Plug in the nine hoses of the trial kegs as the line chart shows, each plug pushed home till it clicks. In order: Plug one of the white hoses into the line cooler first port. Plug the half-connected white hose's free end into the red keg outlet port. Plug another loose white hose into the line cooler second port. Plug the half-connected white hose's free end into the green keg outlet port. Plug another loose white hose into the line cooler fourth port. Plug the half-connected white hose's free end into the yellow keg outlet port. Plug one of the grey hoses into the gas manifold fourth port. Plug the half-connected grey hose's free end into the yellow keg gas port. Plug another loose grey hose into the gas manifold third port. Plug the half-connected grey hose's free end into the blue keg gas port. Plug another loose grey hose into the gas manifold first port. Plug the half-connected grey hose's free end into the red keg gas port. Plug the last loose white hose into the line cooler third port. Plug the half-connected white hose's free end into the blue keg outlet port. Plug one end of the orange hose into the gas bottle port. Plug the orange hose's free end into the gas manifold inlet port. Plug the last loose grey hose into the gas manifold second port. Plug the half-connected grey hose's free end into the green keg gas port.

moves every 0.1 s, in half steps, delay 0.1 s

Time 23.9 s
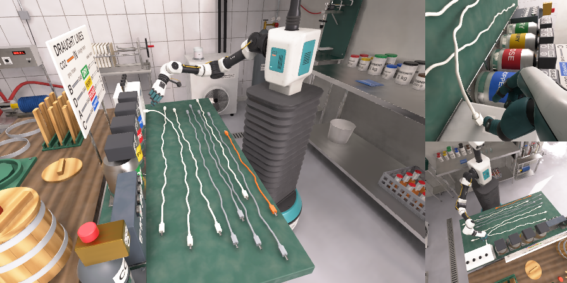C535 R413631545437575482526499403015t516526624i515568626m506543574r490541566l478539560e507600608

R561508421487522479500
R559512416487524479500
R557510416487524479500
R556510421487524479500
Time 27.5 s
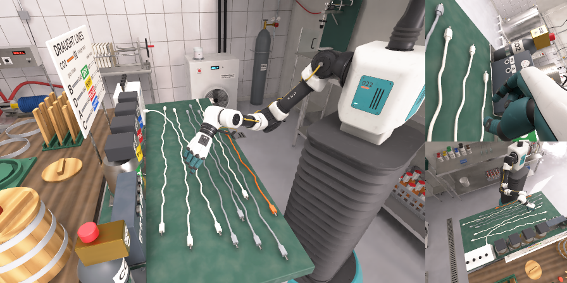C535 R480636401455588486488478403015t516526624i515568626m507543574r490540566l478539560e565623475

B504513500
hold
hold
hold
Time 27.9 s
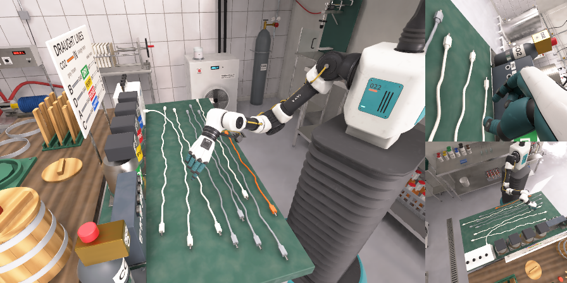C535 R482636397455588486488478403015t516526624i515568626m507543574r490540566l478539560e567623469

hold
hold
hold
hold
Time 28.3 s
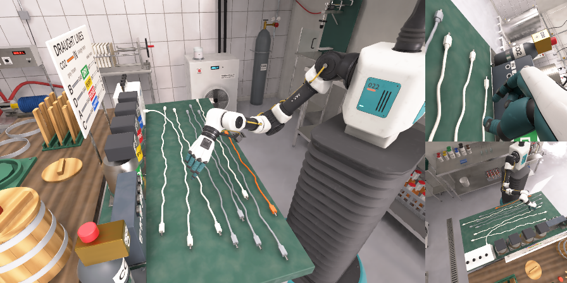C535 R482636397455588486488478403015t516526624i515568626m507543574r490540566l478539560e567623469

hold
hold
hold
hold
R502496493497504497500
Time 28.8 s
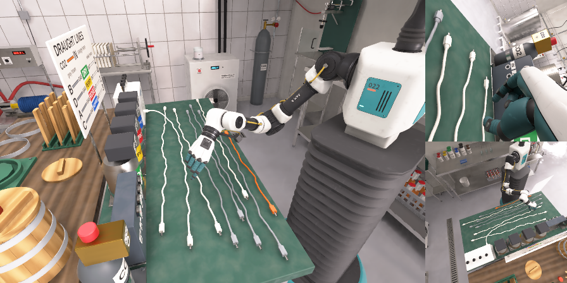C535 R482636397455588486488478403015t516526624i515568626m507543574r490540566l478539560e567623469

R500498487496508493500
R500498479492516488500
R499500471488522483500
R497502465486526477500
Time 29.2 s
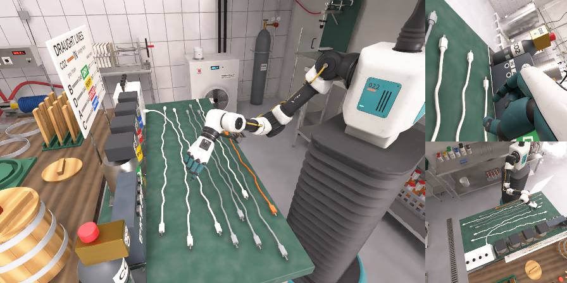C535 R482636395458590485481476405015t516526624i515568626m507543574r490540566l478539560e568624465

R497502463484528476500
R497500465484528478500
R497500465484528478500
R497500465484528478500
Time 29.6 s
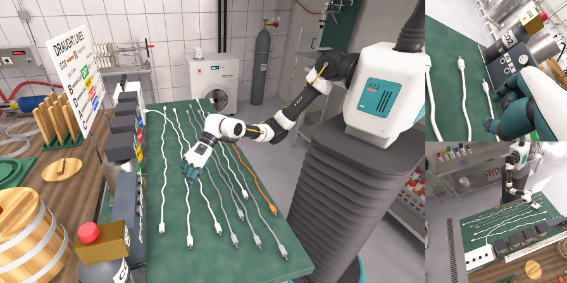C535 R481637388471594482459471414015t516526624i515568626m507543574r490540566l478539560e568626454

R497500465484528478500
R497502465486528477500
R497502465486530477500
R500502466484528478500
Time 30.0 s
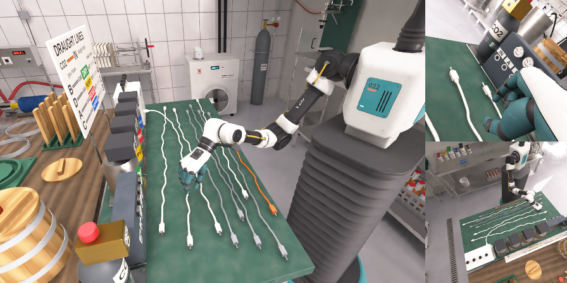C535 R481638380483596476438471427015t516526624i515568626m507543574r490540566l478539560e569627444

R500502466484528478500
R498502467484528478500
R497502465484528478500
R498502467484528478500
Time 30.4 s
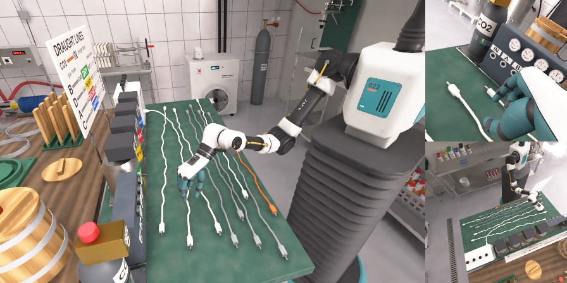C535 R480639373494595468420476445015t516526624i515568626m507543574r490540566l478539560e570626436

R498502467486528477500
R498502467486528477500
R499502465484528478500
R500502466484528478500
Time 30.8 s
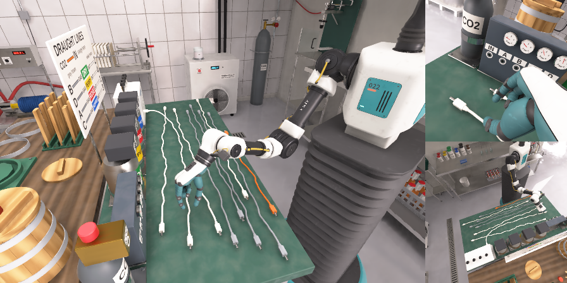C535 R479641366502591459407486465015t516526624i515568626m507543574r490540566l478539560e570625428

R499504471487526479500
R499502477489520485500
R501500485493512492500
R502496493497506497500
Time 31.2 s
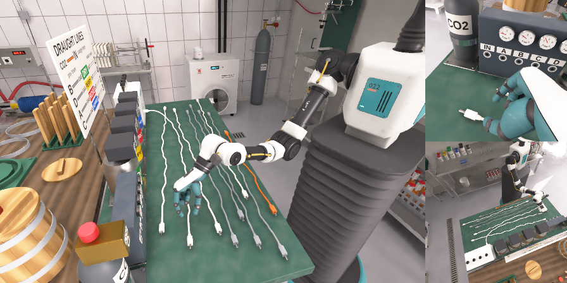C535 R479642359507586449401498483015t516526624i515568626m507543574r490540566l478539560e570623422

hold
hold
R504506492500498500500
R503518482
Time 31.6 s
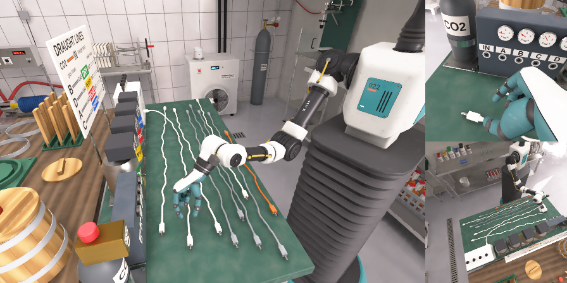C535 R479642358507585447401500486015t516526624i515568626m507543574r490540566l478539560e570623421

R503536472500498500500
R506546467500498500500
R507550468
R505542475500498500500
